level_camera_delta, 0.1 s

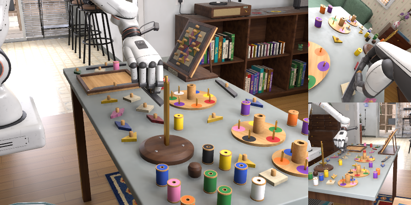R -15 414 1116, 4 100 -5, 45 -7 -89, 0, tips 25 51 154, 26 79 157, 9 63 89, -14 60 80, -31 60 72. Base. Camera 1246, -1 37 93, 100 1 0

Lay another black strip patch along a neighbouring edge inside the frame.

R462501541501500502501t501505498i501494497m500500500r500500500l501499501
